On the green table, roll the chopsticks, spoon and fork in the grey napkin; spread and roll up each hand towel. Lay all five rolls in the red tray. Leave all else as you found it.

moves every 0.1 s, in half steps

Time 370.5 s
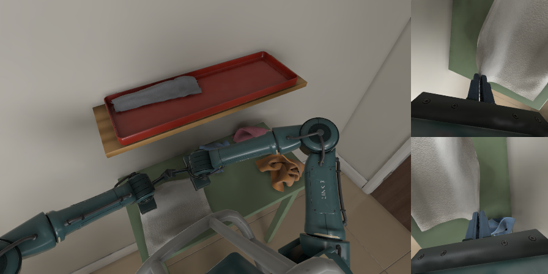C548 R484687367482591536460459582003e565615349 L447687348482591536540541418004e408613277

R473562557495500497500 L472562556494500498500
R478550546493500495500 L477552545492502497500
R483538535489500495500e467526509 L482540534489500495500
R486532527486500495500 L486532527487500494500
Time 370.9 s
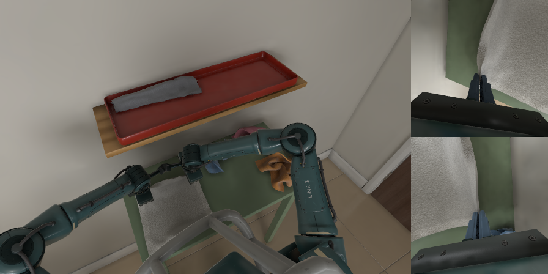C548 R478700379486594530459467585003e557623353 L441700360485594529541533415004e409623284

R487534525487500494500 L487532525486500493500
R486534527486500493500 L486534527486500493500
R487530525487500494500 L487532525487500494500
R493518517492500497500 L493520514493500495500
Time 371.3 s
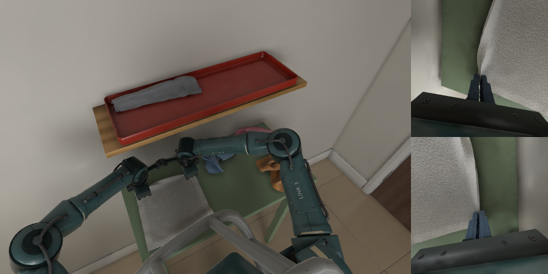C548 R475707385490597520457478588003e550630355 L438707365490598520543522412004e412631290

L498506503
R500500500
hold
R500500500498500499521 L500500500500500500520
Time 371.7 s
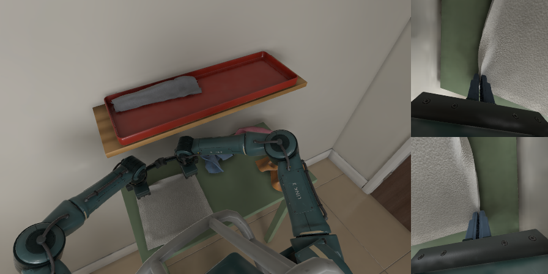C548 R475708385490598519457479588003e550631355 L438708366491598519543521412004e412632290

L500496500
R500496500 L500494500
R500494500 L500494500
R501488498500500500506 L501490498497500501506
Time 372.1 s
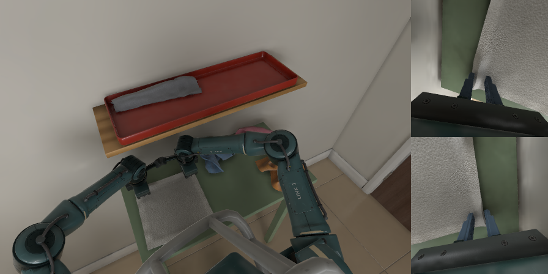C548 R475707385491598518457479588024e550631355 L437707366491598519543521412024e412632290

R505472489497500498500 L506472492496500499500e503480495
R511456476493500495500 L513456477493500495500e498470489
R524462451491500496500 L524464451490500493500e487470479
R535480427489500495500 L535480427487500494500
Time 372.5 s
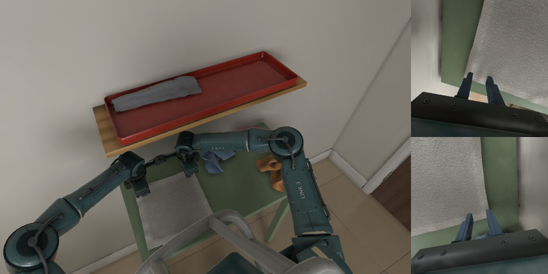C548 R478700380493599514457484589030e553627354 L440700360493599514543516411030e411627288

R541490419487500494500 L541490419487500494500
R539492418487500494500 L542492417487500494500
R538498419487500494500e531482494 L540498421489500495500e487480479
R538504424489500495500 L536504426489500495500e491482482
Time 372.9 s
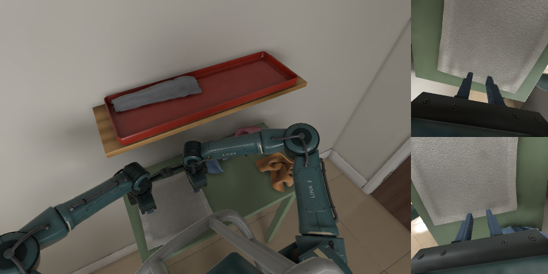C548 R486699362497600506456494590030e561623353 L449698343497600506543507410030e407622282

R535506427491500496500 L537506428491500496500
R532506432492500497500 L534506433491498496500
R519502458495500497500 L521502459
R507500486
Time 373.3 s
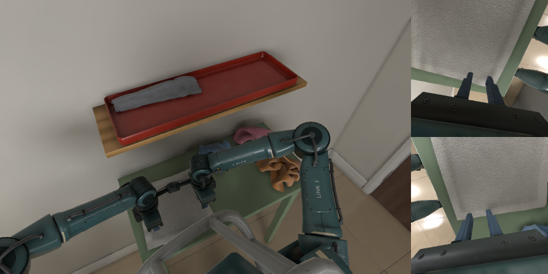C548 R493700349500600501456499590030e565621352 L455699330499600500544501410030e405620279

hold
hold
R500514486 L500514490
R501530470 L496528481
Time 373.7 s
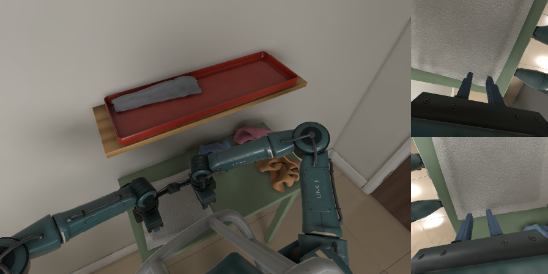C548 R493701348500600500456500590030e565621352 L455700329499600500544500410030e405621279

R503536463498500499500 L493534478
R504532466 L495532482
R504526481 L499528487e497506501
R500522493 L499522494e501504503
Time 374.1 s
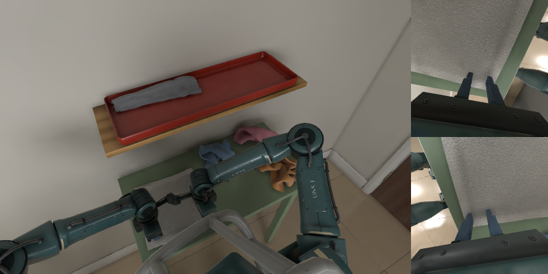C548 R494708341501600500456501590030e562624353 L454707325499600500544500410030e403623278

R500520500 L500518500e501506506
R500518500 L500518500e501508506
R500510500
hold
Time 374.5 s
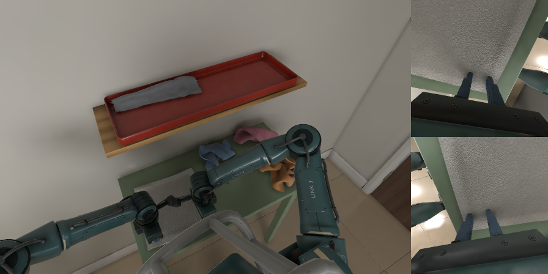C548 R494710341500600500456500590030e562625354 L454710325499600500544500410030e403624279

L500508500498502499500
hold
hold
R500508500500500500495 L500506500500500500495
